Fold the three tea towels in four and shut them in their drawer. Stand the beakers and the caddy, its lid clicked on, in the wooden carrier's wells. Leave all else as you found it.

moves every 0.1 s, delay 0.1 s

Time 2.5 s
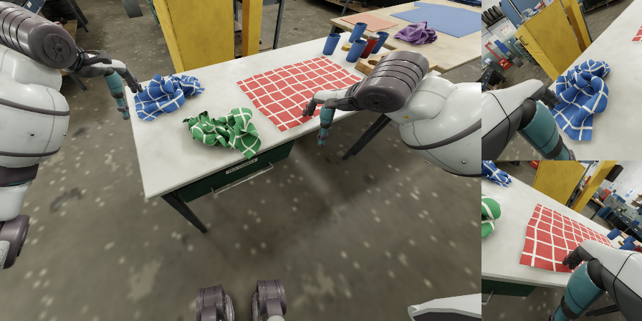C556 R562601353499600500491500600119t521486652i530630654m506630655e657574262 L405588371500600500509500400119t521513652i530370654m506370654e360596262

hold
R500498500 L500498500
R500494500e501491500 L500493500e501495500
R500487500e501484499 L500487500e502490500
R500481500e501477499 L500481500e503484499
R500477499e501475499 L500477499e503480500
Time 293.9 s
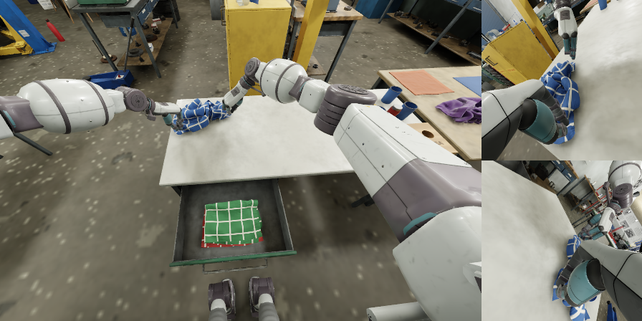C556 R484651432483594529414500449000t520550652i526566655m509554585e567573339 L418650402500600500440500420000t520449653i530435655m506436654e354548291

R495513506i500498500 L498515504
R495510505 L499513503
R496508504 L499510501
R497506502t501510497i501487495m500500501 L500506500t502489497i499508497m501507499
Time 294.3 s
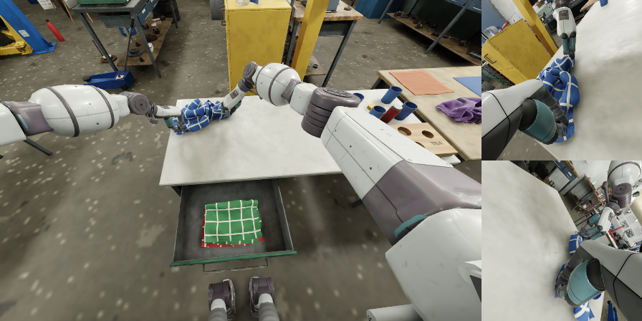C556 R481656434482594529414500449000t520550652i527566655m509554585e559575339 L417656403500600500440500420000t520449653i530435655m506436654e356551292

Rt503521493i504477490m500500499 L500503500t503479492i499515494m501510497
Rt504530488i505469485m500501497 Lt505471487i499521491m501512495
R500503501m500500496 Lt505471488
Rt506529488m500500496
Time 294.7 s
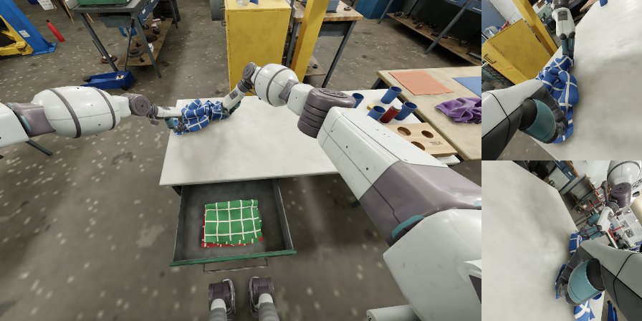C556 R481657435482594529414500449000t518552652i525564655m509555583e556575340 L417656404500600500440500420000t518447652i527437654m506440654e356552293

Ri506470485m500501497
R501503500i506469485
R505503497500502499500m500501498 L500503498500501500500
R510503493499504499500t507529488 L501503494500502500500
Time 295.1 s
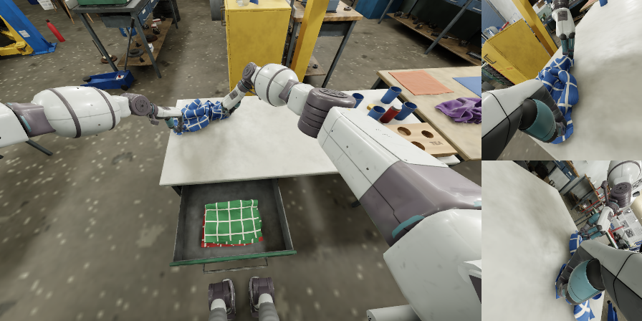C556 R481656435483594529414500449000t518552652i525564655m509556580e556575340 L417656404500600500440500420000t518447653i525436654m505440654e356552293

R517503487497506499500 L503503489500503500500
R521503483496507499500 L504503485499504500500e495497495
R523503482496508499500 L504503484499504500500e495496494
R523503481496509498500 L504503485499504501500e495497493
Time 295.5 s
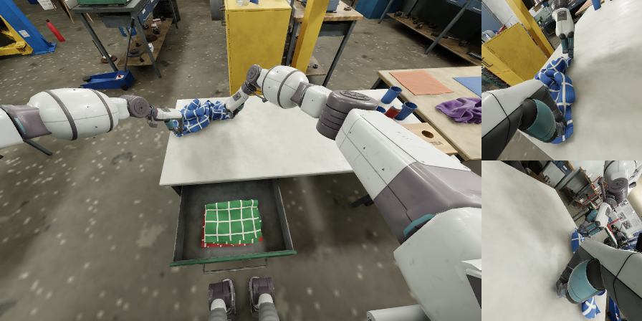C556 R487656429487595527410500457000t518552653i525564655m509556579e570576338 L418656399500600500436500423000t518447653i525436654m505440654e354552291

R522503481496509498500 L504503485500504501500e494499492
R521503480497508499500e540495491 L504503484500504500500
R521503480496508499500 L504503484499503500500
R522503480496508499500 L504503484499503500500
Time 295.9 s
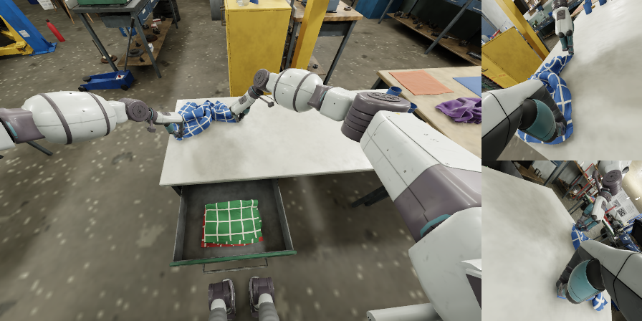C556 R496657422492597525405500468000t518552653i525564655m509556579e586575335 L420656393500600501433501426000t518447653i525436654m505440654e352551288

R521503480496508499500 L504503484499503500500
R522503480497507500500 L504503484499504500500
R521503479496507500500 L504503484499503500500
R521503479496507500500e529494488 L505503484500503500500
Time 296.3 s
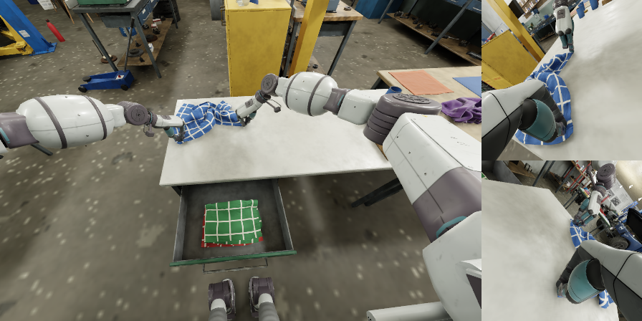C556 R504657414495598521402499478000t518552653i525564655m509556579e600573330 L422656387500600500429500429000t518447653i525436654m505440654e350551285

R521503480496507499500 L505503484500503500500
R521503479497507499500 L505503484499503500500
R521503479497507500500 L504503484499503500500e496497495
R521502478496507500500 L504503483499503500500
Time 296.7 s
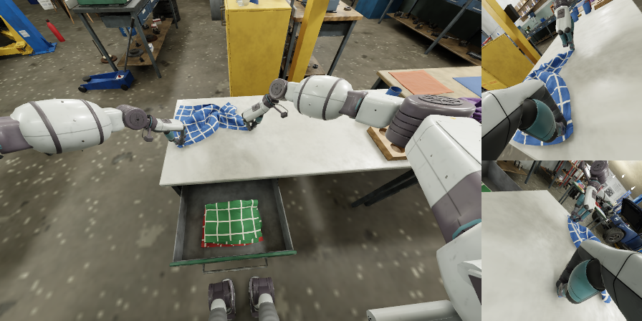C556 R512657405497598517401499488000t518552653i525564655m509556579e611570325 L424656381500600500427500432000t518447653i525436654m505440654e348551282

R520502478496507500500 L504502483499503500500
R519502478496507500500 L505502483499504500500
R518502478497507500500e523491486 L504503483
R518502477496507499500 L504502482500503500500
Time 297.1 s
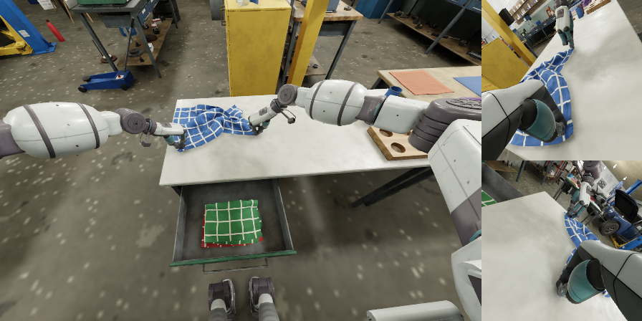C556 R520656397499599513400499498000t518552653i525564655m509556579e621568319 L426656374500600500424500435000t518447653i525436655m505440654e346550279

R517502476496507499500 L504502482500503500500
R516502476496507500500 L505502481499504500500
R516502475497507500500 L505502481499503500500e496497493
R515502474497507500500 L504502481499503500500
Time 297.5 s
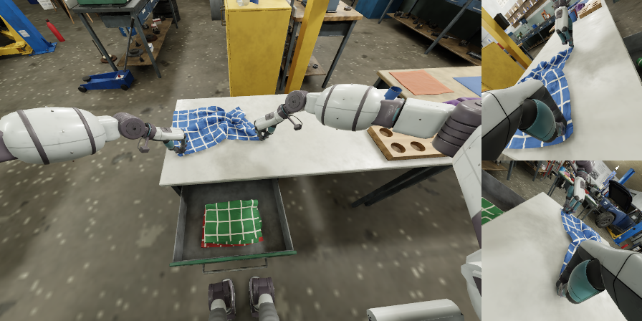C556 R527656387500600509400499508000t518552653i525564655m509556579e630565313 L427656367500600500421500439000t518447653i525436655m505440654e343549275

R514502474497507500500 L504502481
R512502474498507500500 L504502480
R512502473498506500500e518492483 L504502480500501501500
R512502472498506500500e518491483 L503502480
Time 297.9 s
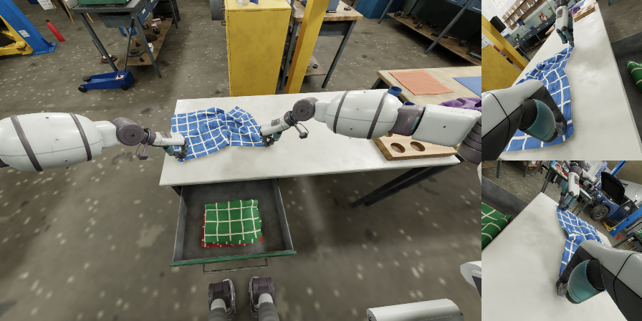C556 R532657377501600506402500518000t518552653i525564655m509556579e638563306 L429656360500600500420500440000t518447653i525436655m505440654e341549272

R512502473498506500500e517493482 L504502480500501500500
R511502473498506501500e517495481 L504502480
R510502472498506501500 L504502480499501500500
R509502472498507500500 L504502480499501500500
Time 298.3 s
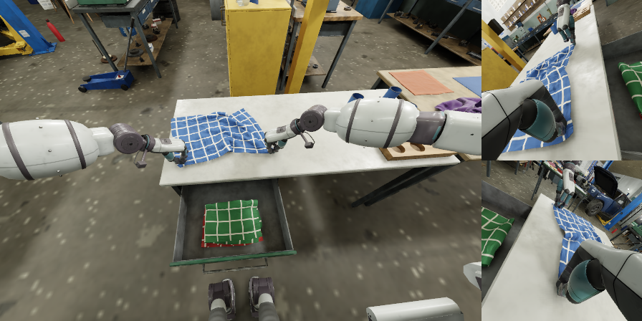C556 R536657367500600504404499526000t518552653i525564655m509556579e645559299 L430656352500600501419501441000t518447653i526436655m505440654e339548267

R509502472498507500500 L503502480
R508502473498506500500 L503502480e496498491
R507502475498505500500 L503502481499501500500
R506502479498504500500 L503502484
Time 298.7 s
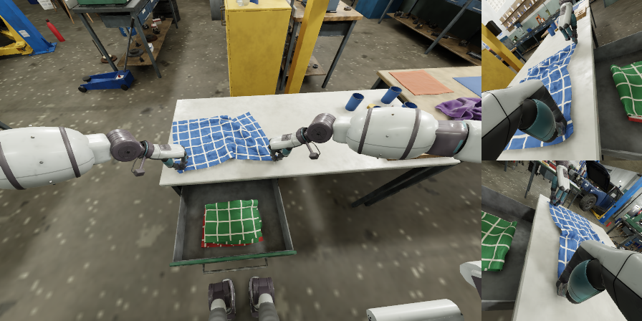C556 R540657356501600502406500535000t518552653i525564655m509556579e651558291 L432656344500600500419500442000t518447653i526436655m505440654e337548263

R504502484498503500500 L502502488
R503502489499502500500 L501502492
R501502494
hold
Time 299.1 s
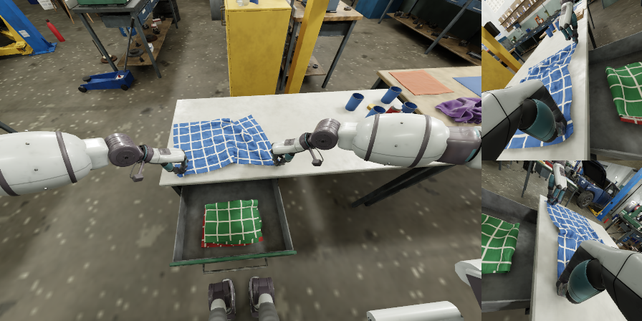C556 R541657350500600500408500539000t518552653i525564655m509556579e654557286 L432656340500600500418500442000t518447653i526436655m505440654e336548261

hold
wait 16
R499497502500502500500 L499498501500498500500t506475489i503519492m501507496
R498492505500504500500 L498493504500496500500t504497498i503501499m500488502
R497485510500506500500e499494503 L498486508500493500500t503529502i502472503m498466503
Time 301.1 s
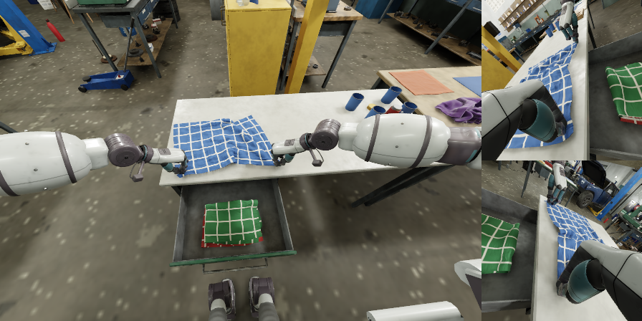C556 R541656350500600500408500540000t518552653i526564655m509556579e654557285 L432656340500600500419500442000t518447653i526436655m505439654e336548260

R496480513500508500500e499492504 L498480510500491500500t502543501i502459500m499458502
R496478515500508500500 L497479510500490500500t502540501i502465500m501470499
R496479514500508500500 L496480510500490501500t501525499i502481498m502485498
R497484511500506500500t504510497i501491497m500501497 L497484508501492501500i501491499m501491498
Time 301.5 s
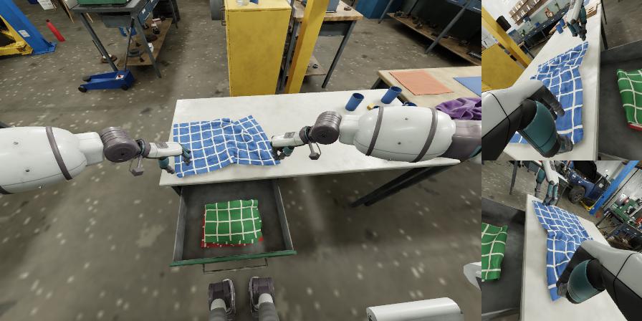C556 R540649355500600500413500548000t518552653i526564655m509556579e654555287 L431649344500600500426500433061t521483654i528401656m505401656e335546258

R497490507500505500500t503506498i501495498 L499489505500495500500t500504499
R499495503t503501499i501499500
R499498501t503499499i501501500m500498505 L500499501500499500500
Rt503501499i501498499m500498508
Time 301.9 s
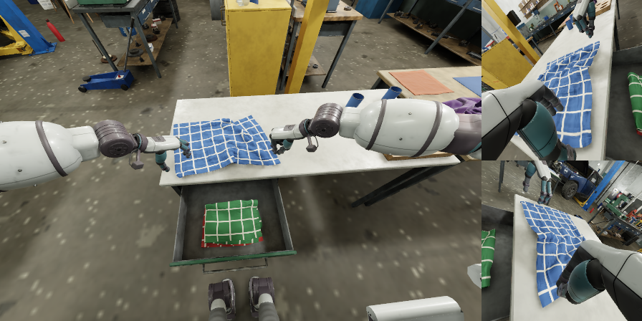C556 R539644358500600500416500555000t518551653i526565655m509557576e654554288 L431644346500600500432500427080t521492653i530392655m506392654e335546257

Rt502502499m500498508
Rt502502499i500501500m500500506
Rm500500504
Rt501503499i500505501m500500503
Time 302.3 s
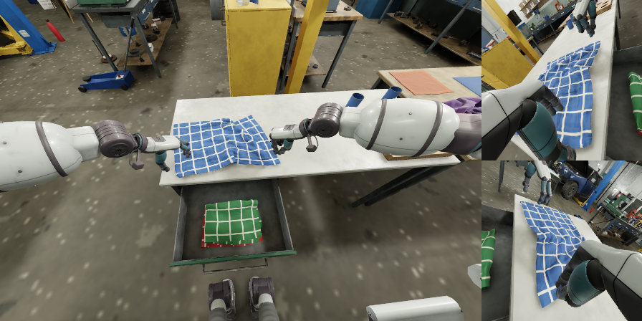C556 R539644358500600500416500555000t519548653i527562654m509554585e654554287 L431644346500600500432500427080t521492653i530392655m506392654e335546257

Rt501496501i500509503m500500508
Rt501478504i499535505m499503529
Rt500455503i501558501m497529557
Rt501449499i504557496m497569558
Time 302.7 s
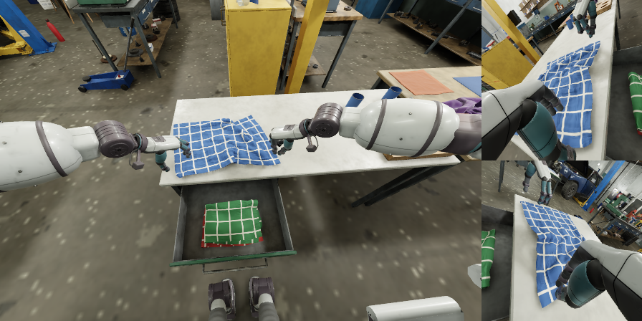C556 R539644358500600500416500554000t520543654i527572657m509553596e654554287 L431644346500600500432500427080t521492653i530392655m506392654e335546257

Rt501459495
Rt502476495i503517495
Rt501488497i501509497m500518500
Rm500510500
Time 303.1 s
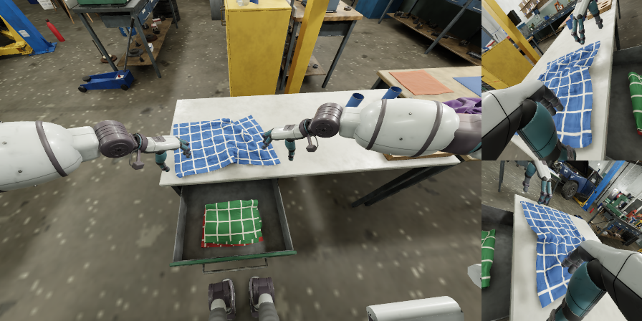C556 R539644358500600500416500554111t521490652i530623655m506620655e654554287 L431644346500600500432500427080t521492653i530392655m506392654e335546257

Rt500499500
hold
hold
Ri500504499m500501500
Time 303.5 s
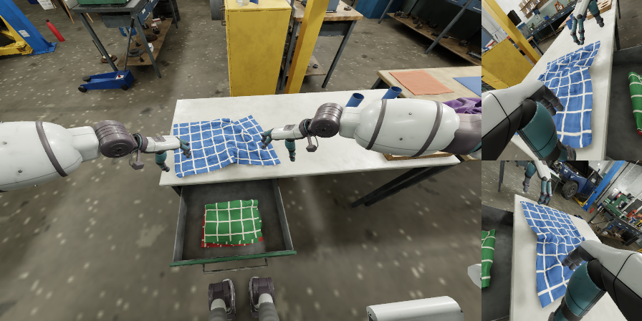C556 R539644358500600500416500554119t521485651i530626655m505629655e654554287 L431644346500600500432500427080t521492653i530392655m506392654e335546257

R500500501t500503501i499500500m500498500 L500500501500499500500
R499499505500502500500t500506502i500496500m500495500 L499498505500496500500
R497497510500505500500t500509502i500491501m500491500 L497497510500493500500
R495496516500508500500t500511501i500490500m500489500 L495496515500488500500
